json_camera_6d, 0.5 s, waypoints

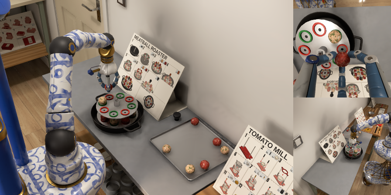R -185 -53 1851, -2 80 60, -7 -60 79, 34, tips 0 -25 146, 23 13 146, -21 12 146. Base. Camera 1235, 0 -79 -61
{"arm": {"position": [-0.185, -0.053, 1.851], "rotation": [-0.997, 0.033, -0.069, -0.075, -0.604, 0.794], "gripper": 0.034, "thumb": [0.000, -0.025, 0.146], "index": [0.023, 0.013, 0.146], "middle": [-0.021, 0.012, 0.146]}, "base": [0.000, 0.000, 0.000]}

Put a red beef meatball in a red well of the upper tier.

{"arm": {"position": [-0.186, -0.018, 1.879], "rotation": [-0.997, 0.033, -0.069, -0.075, -0.603, 0.794], "gripper": 0.020, "thumb": [0.000, -0.024, 0.146], "index": [0.022, 0.012, 0.146], "middle": [-0.021, 0.012, 0.145]}, "base": [0.000, 0.000, 0.000]}
